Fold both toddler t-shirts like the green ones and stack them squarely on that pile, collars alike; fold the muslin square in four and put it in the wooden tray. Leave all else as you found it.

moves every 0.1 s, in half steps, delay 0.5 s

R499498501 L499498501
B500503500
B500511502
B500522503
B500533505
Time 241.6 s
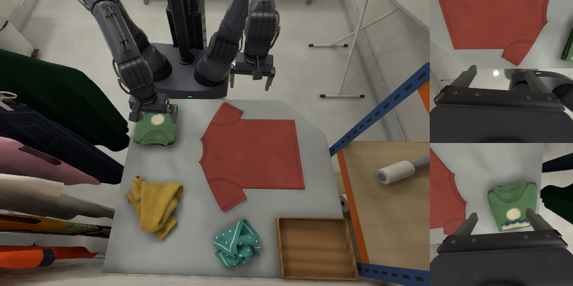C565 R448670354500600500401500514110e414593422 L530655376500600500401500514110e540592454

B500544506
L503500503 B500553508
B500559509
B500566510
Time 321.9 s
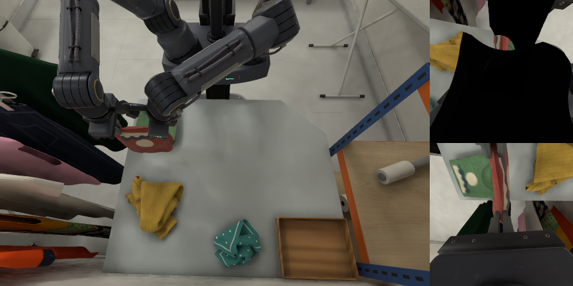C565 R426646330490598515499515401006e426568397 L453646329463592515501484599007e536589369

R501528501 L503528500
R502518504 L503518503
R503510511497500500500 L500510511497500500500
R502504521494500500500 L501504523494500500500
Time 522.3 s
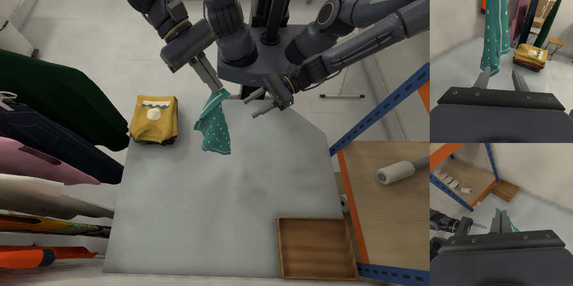C565 R502598329557561445424513436001e482553438 L526650351414535464461500592049e636578375

hold
hold
hold
L503500503
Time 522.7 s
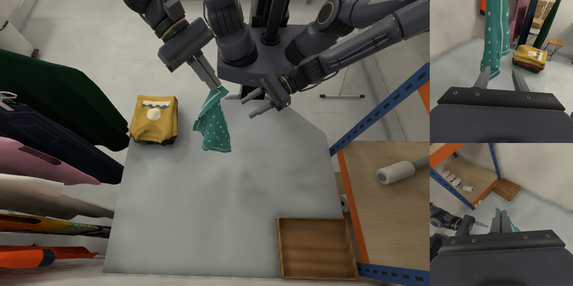C565 R501598330559561447426513434001e482553438 L524650350413535464462500592049e634579373

hold
L503498503
hold
R500498503 L501498501
hold
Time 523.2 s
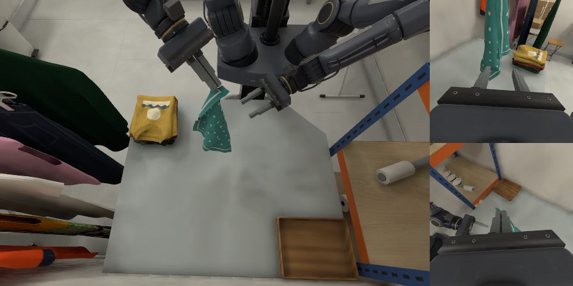C565 R501598330559561447427513433001e482553438 L524650350413535464462500592049e634579374

hold
hold
hold
hold
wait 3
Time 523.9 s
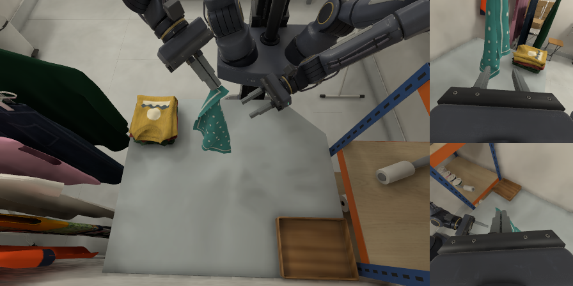C565 R501598330559561447427513433001e482553438 L524650350413535464462500592049e634579374

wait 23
L500500503499502501500
R502498504 L499500501499502501497
R503498506 L496500502500500503500
R505498507 L493500505499500504500
R505498510 L493500505
R505500510 L492500503497500503500
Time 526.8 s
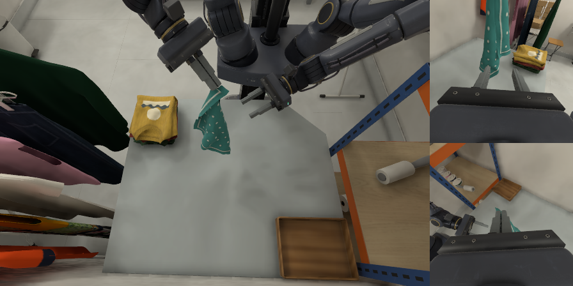C565 R501598330559561447427513433001e482553438 L524650350413534464462500592049e634579374

R506500511 L489500503497500506500
R506498511 L487502502497500506496
R506498511 L487502502497500506500
R506498511 L489502503
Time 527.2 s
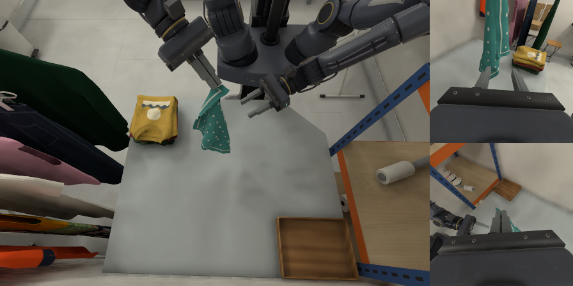C565 R501598331559561447427513433001e482553439 L523651351412532464462499593046e634580372

R506498511 L487502505499500504500
R508498512 L487500505497500506500
R506498511 L489502503497500506500
R505498510 L490500502497500506497
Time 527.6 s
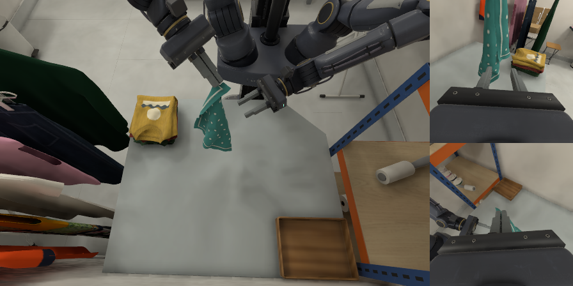C565 R502598333559561447427513433001e482553441 L521651351411529464462500593042e632583370

R503498508 L492500503
R505498507 L494500503497500503496e501516490
R505498507 L496500502e503514491
Le500510494
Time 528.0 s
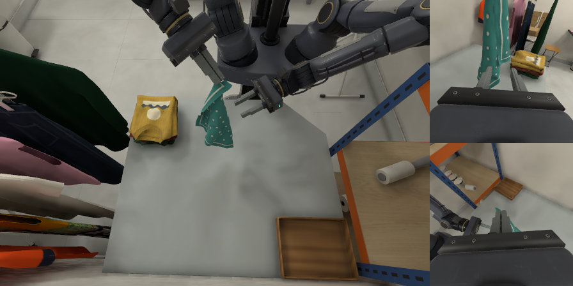C565 R503598335559561447427513433001e482553443 L518652351410525464462500593042e630585367

hold
L500500503
hold
hold
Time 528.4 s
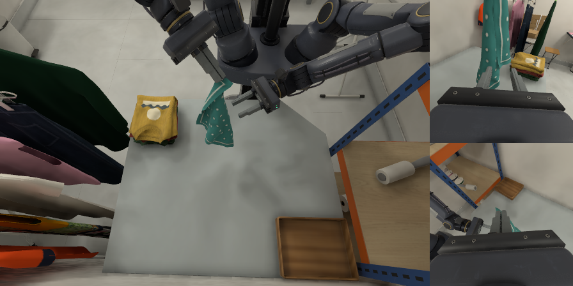C565 R504598336559561447427513433001e482553444 L516652351410523463462500593039e629588365

hold
hold
hold
hold
R503498503
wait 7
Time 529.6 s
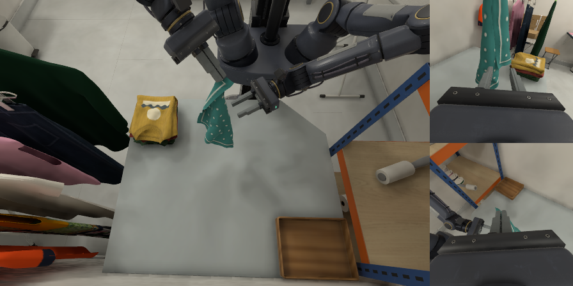C565 R504598336559561447427513433001e482553444 L516652351410522463462500593038e628589364

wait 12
L499500501
L496500499499502501494
L491502497
L490504496500500500489
L487506496
L486506495500500500487
L486506495
R503498503 L486506495
L486504495
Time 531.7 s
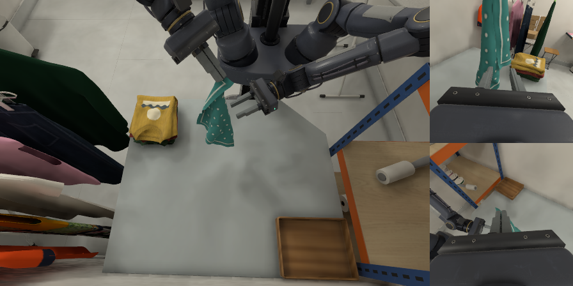C565 R504598336559561447427513433001e482553444 L514653351409522464463500593038e628591363

L486502495
L484502494
L483504495
L484502496
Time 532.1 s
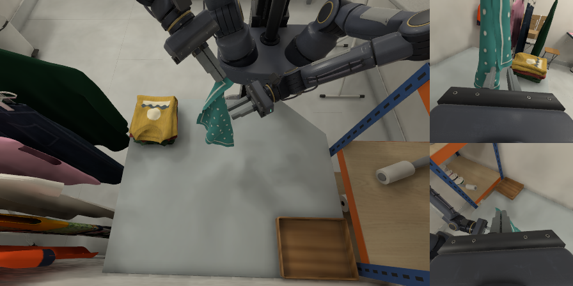C565 R504598336559561447427513433001e482553444 L511654349409522464463500593025e625592362

L489500498
L493500499
L496500499
L497500500
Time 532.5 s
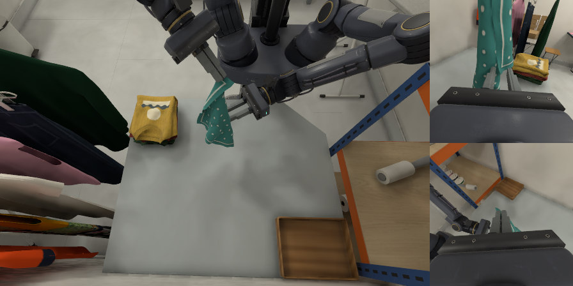C565 R504598336559561447427513433001e482553444 L507655347409522464463500593025e621594360

hold
L501498501
hold
hold
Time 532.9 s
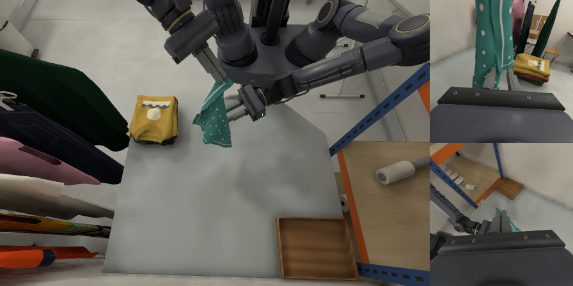C565 R504598336559561447427513433001e482553444 L505656347409522464463500593025e619595359

hold
hold
hold
L499500501500500500503
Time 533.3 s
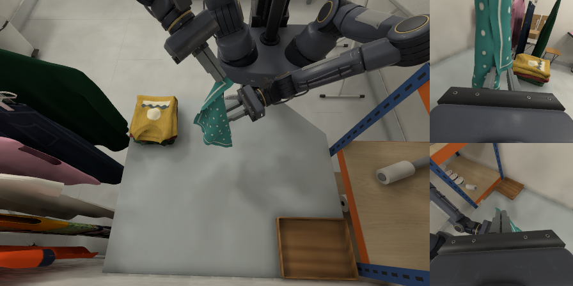C565 R504598336559561447427513433001e482553444 L505656347409522464463500593025e619595359

L496500502500500500505
L496500502
L493500502500500500508
L492500503
L490500502500500500503
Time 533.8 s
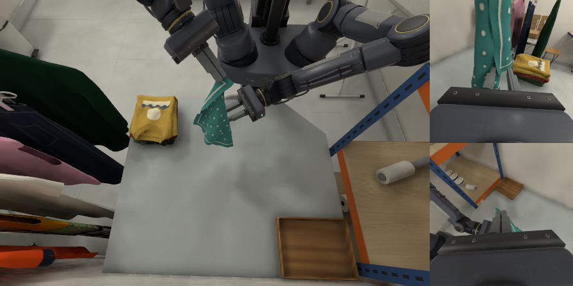C565 R504598336559561447427513433001e482553444 L505656346409522464463500593025e619595359

L492500500
L493500502
L496500502
L496500502
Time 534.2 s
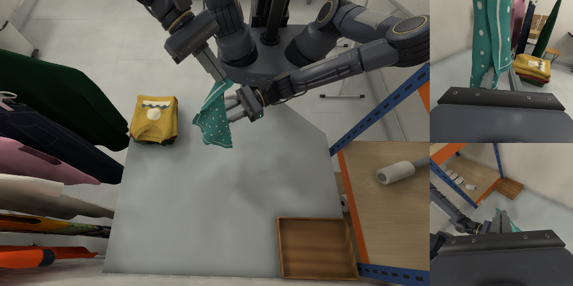C565 R504598336559561447427513433001e482553444 L503656346409522464463500593033e618595359

hold
hold
hold
hold
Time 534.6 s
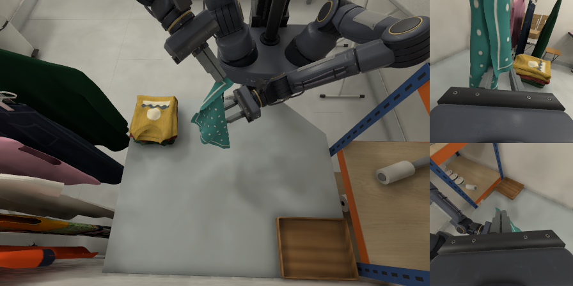C565 R504598336559561447427513433001e482553444 L501657346410522464463500593036e615595359

hold
hold
hold
hold
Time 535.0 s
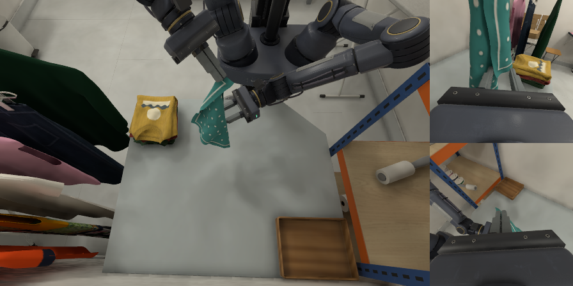C565 R504598336559561447427513433001e482553444 L501657346410522464463500593036e615595359

hold
hold
hold
hold
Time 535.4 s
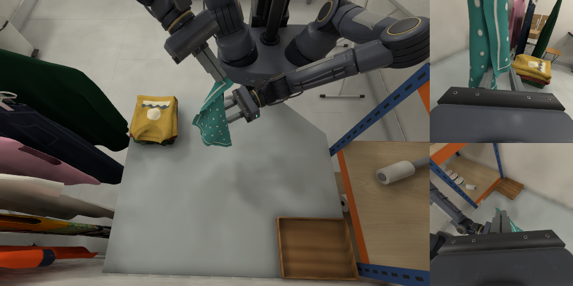C565 R504598336559561447427513433001e482553444 L501657346410522464463500593036e615595359

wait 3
L499498501
L494498500500500500495
L492498500
L493498502500500500492
L494498503
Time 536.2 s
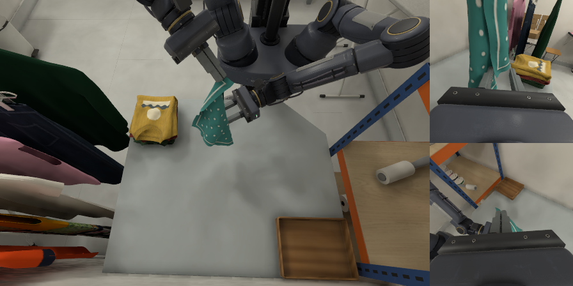C565 R504598336559561447427513433001e482553444 L501657346410522464463500593036e615595359

L496498502
hold
hold
L503498503499500501493
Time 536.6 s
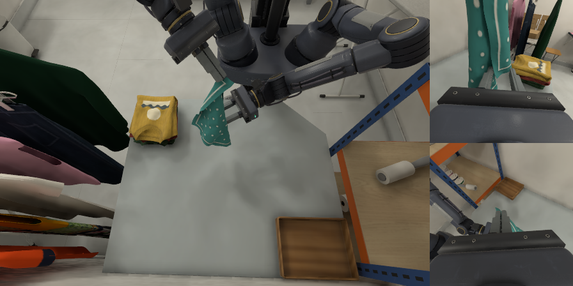C565 R504598336559561447427513433001e482553444 L499657346410522464463500593036e614595359

L501498501
hold
hold
L500498503500500500493
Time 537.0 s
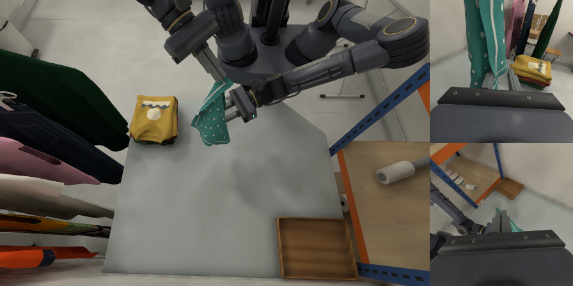C565 R504598336559561447427513433001e482553444 L498657346410522464463500593028e612595359

hold
hold
L501498501500500500494
hold
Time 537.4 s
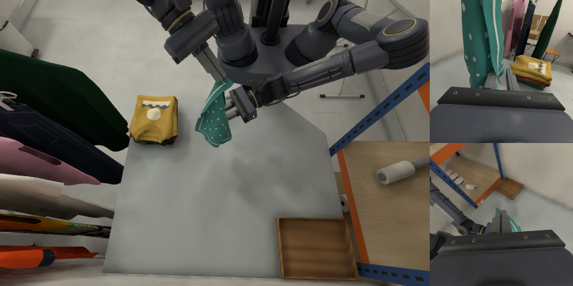C565 R504598336559561447427513433001e482553444 L498657346409522464463500593021e612596358

hold
hold
L503500503500500500495
hold
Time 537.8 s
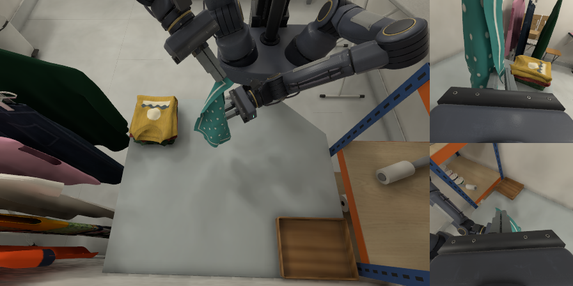C565 R504598336559561447427513433001e482553444 L498657346409522464463500593007e612596358

hold
L501498501
hold
hold
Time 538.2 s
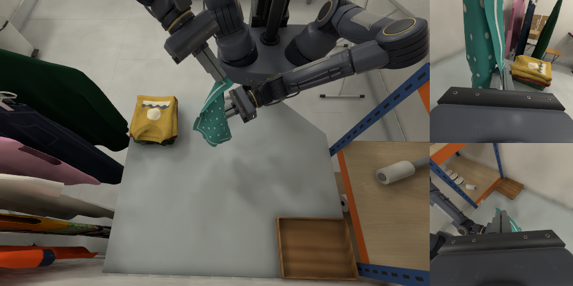C565 R504598336559561447427513433001e482553444 L498657346409522464463500593002e612596359

hold
hold
hold
hold
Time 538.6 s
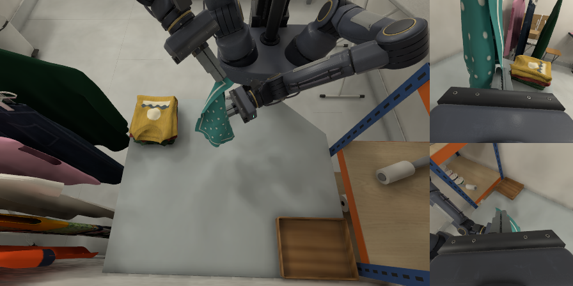C565 R504598336559561447427513433001e482553444 L498657346410522464463500593002e612596358

hold
hold
hold
hold
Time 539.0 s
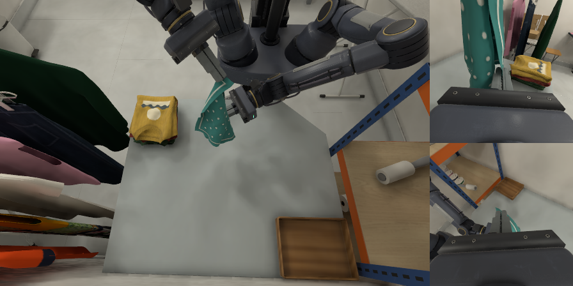C565 R504598336559561447427513433001e482553444 L498657346410522464463500593002e612596358

hold
hold
hold
hold
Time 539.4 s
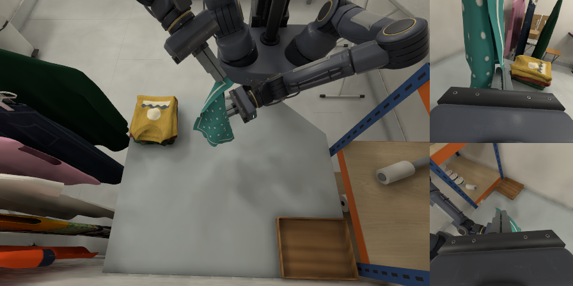C565 R504598336559561447427513433001e482553444 L498657346410522464463500593002e612596358

hold
hold
hold
hold
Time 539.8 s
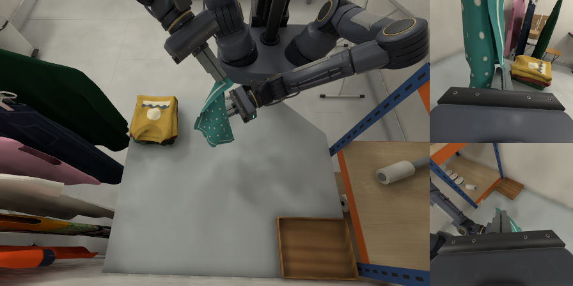C565 R504598336559561447427513433001e482553444 L498657346410522464463500593002e612596358

hold
hold
hold
hold
hold
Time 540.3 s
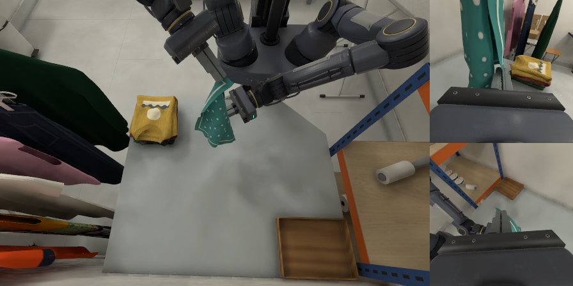C565 R504598336559561447427513433001e482553444 L498657346410522464463500593002e612596358

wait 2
R502500504500502500500 L507500504500500497500
R502502504501504501500 L514500508500500494500
R502504504503504500500 L523502513498500493500
R502504504503506500500 L527502515498500490500
R502508504503506500500 L533502517498500487500
R500508506504508498500 L536502520498500485500
R500510506504510498500 L542502520498500482500
R500510506504510498500 L547500519498500479500
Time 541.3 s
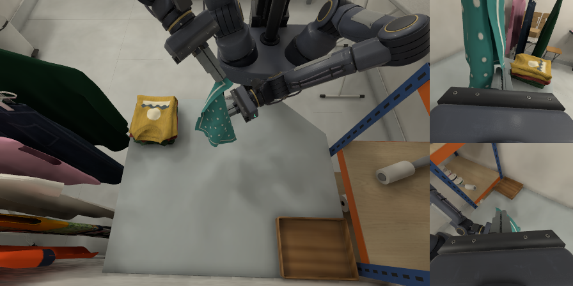C565 R504598336558561446426513435001e482553445 L500657347410524464463501593002e613594359

R500512506506512500500 L554496518496500475500
R499514507507514498500 L557496515496500475500
R499516507507514498500 L558494508498502473500
R500516506507514498500 L557494501496502472500
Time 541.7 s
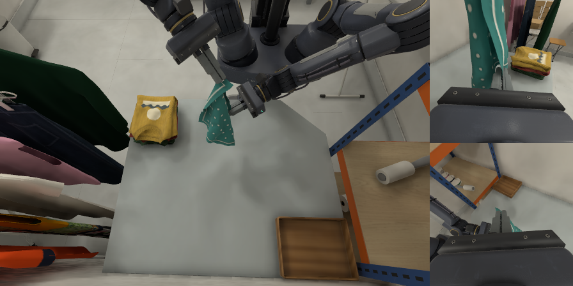C565 R504601337555562445422516440001e482554447 L508658350413534463463507593002e615584365

R500514506507514501500 L561490496496500472500
R499514507506514500500 L562486495496500475500
R499514507507512498500 L565480495496500475500
R499516507507514498500 L566476493496500472500
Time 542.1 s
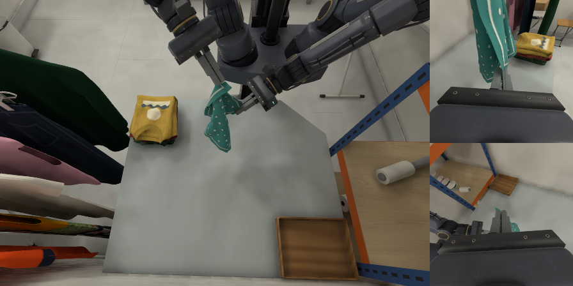C565 R503604338551564443417520448001e482554448 L519657353420548463466515593002e618571377

R499516507507514498500 L562472492496500472500
R499516507507514498500 L556470492498500473500
R499516507507514498500 L552468491498500473500
R499514507506514500500 L548466493496500472500
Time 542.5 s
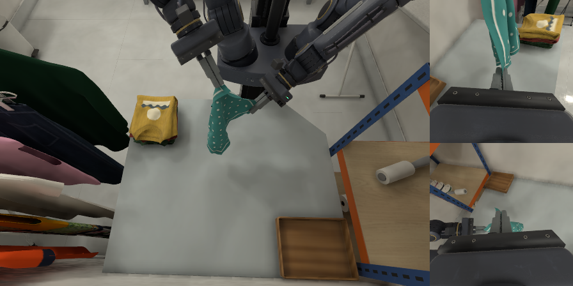C565 R503607339546567441412522457001e482554450 L532655352431561461470524592002e622561391

R499514507506514500500 L539466493495500473500
R499514507507514498500 L535466494495500473500
R499514507507514498500 L531470490496500472500
R499516507508514500500 L528468490496500472500
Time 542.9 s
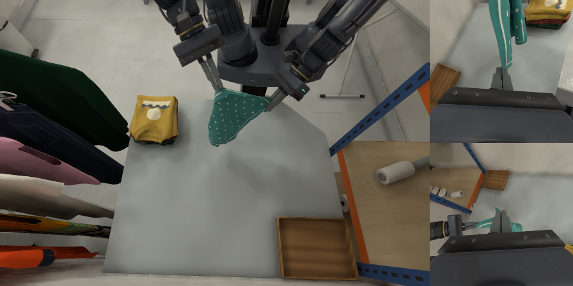C565 R503611339541569441409525466001e482554451 L542650350442571460475531592002e623554404

R497516506508514500500 L526466489496500472500
R499516504507514498500 L525462488498500473500
R500516506507514498500 L519462485496500475500
R499516507507512498500 L515462487495500473500
